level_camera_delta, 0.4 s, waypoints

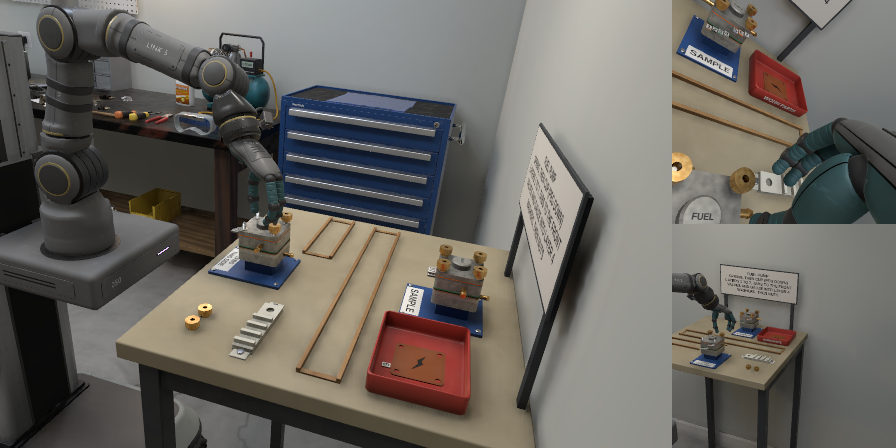R -89 293 710, 0 100 1, 65 1 -76, 35, tips 12 15 104, 18 63 105, 3 63 106. Base. Camera 420, 4 39 92, 100 -9 0

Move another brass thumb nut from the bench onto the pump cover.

R438539399500447500501t500500500i500501500m501500500 B500500500
